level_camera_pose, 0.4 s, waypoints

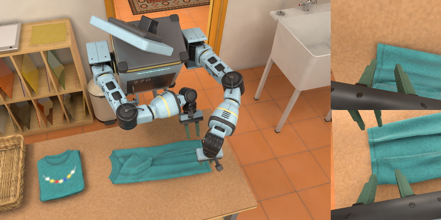R 138 1173 878, 15 84 -52, -97 2 -25, 39. L 191 1190 734, -3 98 18, -99 0 -15, 39. Base. Camera 2048, 0 75 67, 100 0 0
R535793470515584448403502475039 L548797433497598518401500485039 B500500500

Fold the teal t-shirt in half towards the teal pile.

R540797470510585447401502484039
